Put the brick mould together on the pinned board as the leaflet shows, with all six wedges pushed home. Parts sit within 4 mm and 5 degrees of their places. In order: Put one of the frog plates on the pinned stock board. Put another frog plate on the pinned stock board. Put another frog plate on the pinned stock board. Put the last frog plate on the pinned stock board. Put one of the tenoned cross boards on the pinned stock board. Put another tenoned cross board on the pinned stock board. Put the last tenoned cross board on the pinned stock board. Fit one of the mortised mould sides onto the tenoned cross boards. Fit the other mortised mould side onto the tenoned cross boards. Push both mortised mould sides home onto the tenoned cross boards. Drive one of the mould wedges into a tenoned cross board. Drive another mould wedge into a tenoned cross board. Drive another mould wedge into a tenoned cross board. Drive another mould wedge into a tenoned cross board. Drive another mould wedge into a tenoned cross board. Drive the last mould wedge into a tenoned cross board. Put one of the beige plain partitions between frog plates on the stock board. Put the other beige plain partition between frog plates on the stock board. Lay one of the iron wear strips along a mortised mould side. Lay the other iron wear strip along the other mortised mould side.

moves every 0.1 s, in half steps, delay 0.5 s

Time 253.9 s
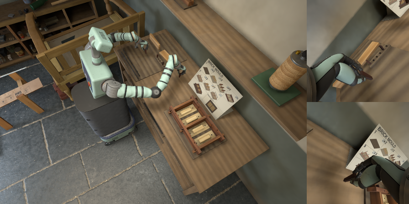C560 R562807494493600499600507502008t512526604i518549606m503544604e504786433 L483807569506600501409506458008t513473605i518450606m503456604e406798598

hold
hold
R496496499
R496496501
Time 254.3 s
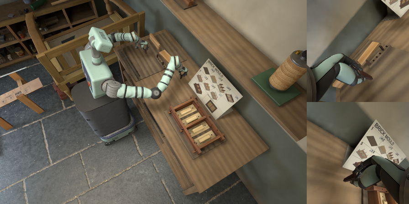C560 R563807493493600499600507501008t512526604i518549606m503544604e504786433 L483807568506600501409506458008t513473605i518450606m503456604e406798598

hold
Rt502506499i499492497
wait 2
B500499500
B499495501
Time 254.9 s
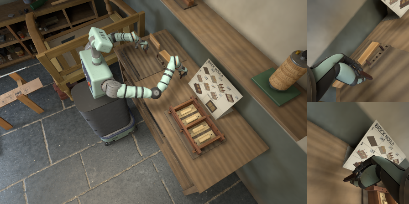C560 R563807493493600499600507501008t512526604i518549606m503544604e504786433 L483807568506600501409506458008t513473605i518450606m503456604e406798598

B498489503
L498496494 B497483504
R499498492 B496477504
B495471505
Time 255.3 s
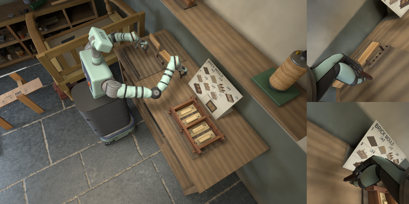C560 R563807493493600499600507501008t512525605i518548606m503544604e504786433 L483807568506600501409506458008t513473605i518450606m503456604e406798598

B494465507
B493460508
B492456509
B491452510
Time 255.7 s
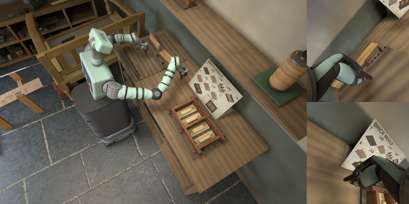C560 R565807488493600499600507502008t512525605i518548605m503544604e507786427 L484808563506600501410506457008t513473605i518450606m503456604e407798591

B491448511
B490443511
B489440512
B489437513
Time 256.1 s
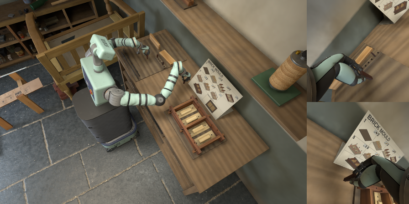C560 R570807476493600498600507504008t512525605i518548605m503544604e513786414 L488807549506600501411506455008t513473605i518450606m503456604e409798575

B489434513
B488432513
B488430514
B488429514
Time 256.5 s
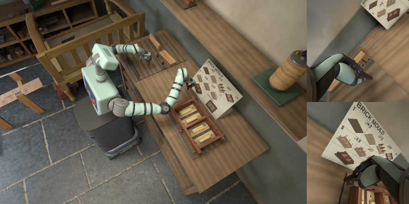C560 R577807459493600498599507508008t512525605i518548605m503544604e523786394 L493808529506600502412506452008t513473605i518450606m503456604e413798552

B488429514
B488429514
B488429515
B488430514
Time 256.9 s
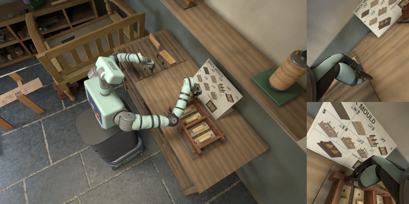C560 R588807438493600498599507512008t512525605i518548605m503544604e536786372 L500807504506600502415506448008t513473605i518450606m503456604e420798525

B488431514
B489433513
B489436513
B489438512
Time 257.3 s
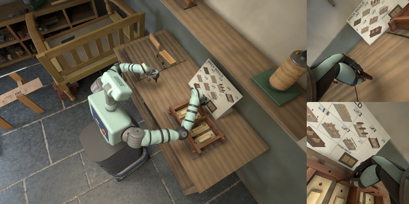C560 R599807417493600498598507516008t512525605i518548605m503544604e551786348 L509807479506600502417506445008t513473605i518450606m503456604e428798496

B490441512
B491445511
B491449510
B491454509
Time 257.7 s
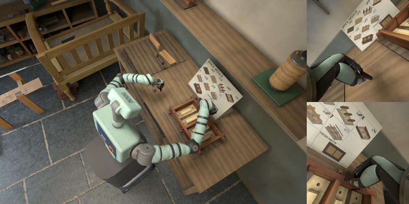C560 R611807397493600498598507520008t512525605i518548605m503544604e566786327 L519807455506600503419506441008t513473605i518450606m503456604e437798469

B492459509
B494463508
B495468506
B495474505
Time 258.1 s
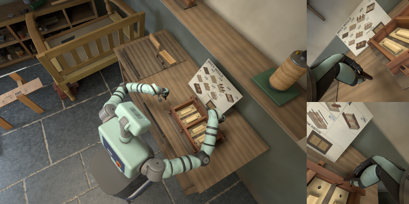C560 R622807381493600497597507524008t512525605i518548605m503544604e579786309 L527807436506600503421506439008t513473605i518450606m503456604e445798447

B496480504
B498485503
B499491502
hold
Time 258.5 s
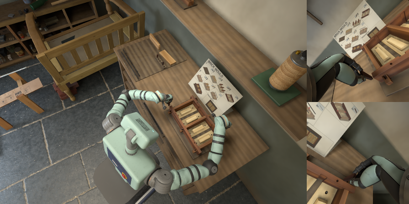C560 R629807370493600497596507526008t512525605i518548605m503544604e588786298 L533807423506600503423506437008t513473605i518450606m503456604e450798433

hold
hold
hold
hold
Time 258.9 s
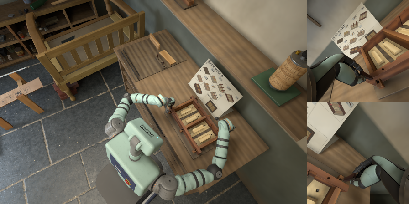C560 R632807366493600497596507527008t512525605i518548605m503544604e591786293 L536807418506600503423506436008t513473605i518450606m503456604e453798427

R501500497 L499500496
R505514502499506503500 L495516498499498498500
R509530507496510506500 L492534501
R505536507497508503500 L494538502499498498500
